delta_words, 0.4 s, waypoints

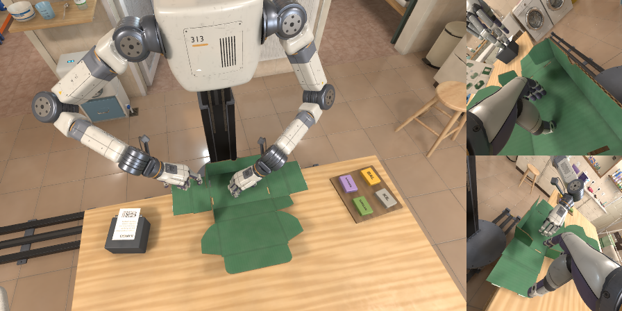R -214 830 453, 0 100 -1, 99 0 15, 96, tips 15 -12 123, 23 101 126, 6 106 125, -10 40 66, -21 39 60. L 7 945 495, 0 100 -1, 98 0 19, 61, tips 14 -8 124, 21 -85 125, 4 -83 125, -12 -86 122, -28 -88 109. Base. Camera 1762, -3 82 56, 100 4 0

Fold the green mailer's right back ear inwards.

R near 1 tipaway 0t500500500i500504499m500500500r500499500l500500500 L right 3 down 10 away 2 tipaway 0 close 1t501499500i500501500m500498501r500500500l500500500 B500500500
